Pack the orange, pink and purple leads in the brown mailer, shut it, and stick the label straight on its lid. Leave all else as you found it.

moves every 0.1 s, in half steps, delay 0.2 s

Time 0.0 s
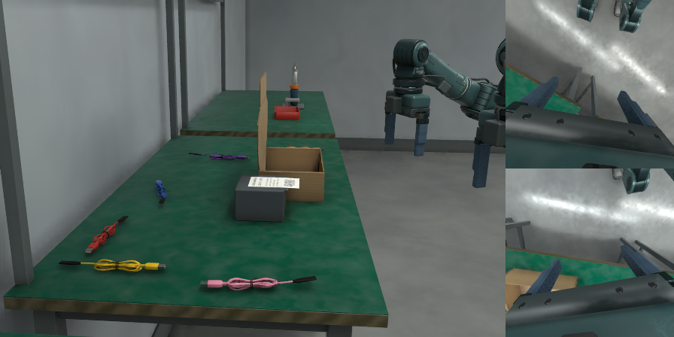C516 R591577559500600499532499405110e648553595 L602570455500600501531501405110e640526391

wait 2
B501497499
B502494498
B504492496
B505490495
B506487494
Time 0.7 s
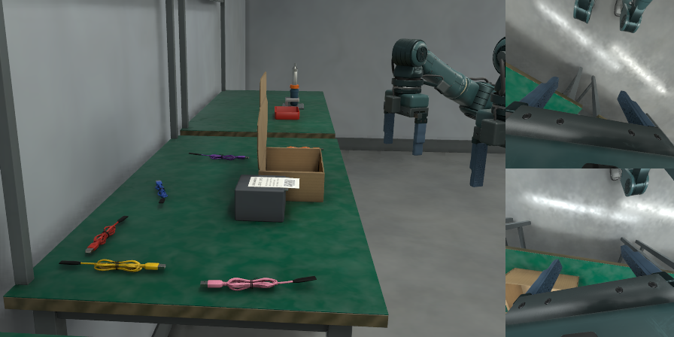C516 R590577562500600499531499405110e648553597 L601570458500600501530501405110e639526393

B506483493
B507481491
B508479490
B510477490
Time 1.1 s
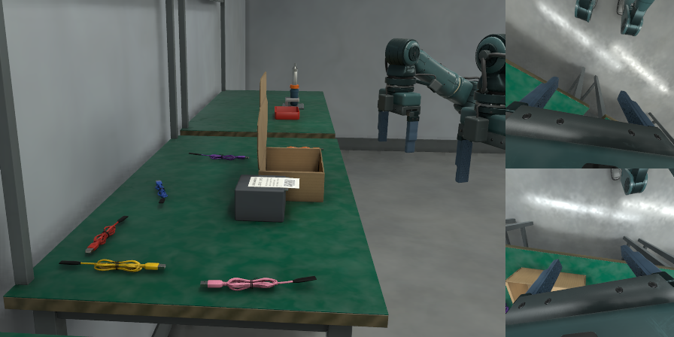C516 R588576568500600500529499404110e646553601 L597570464500600501529501404110e634526398

B511474489
B511472488
B512470486
B512468486
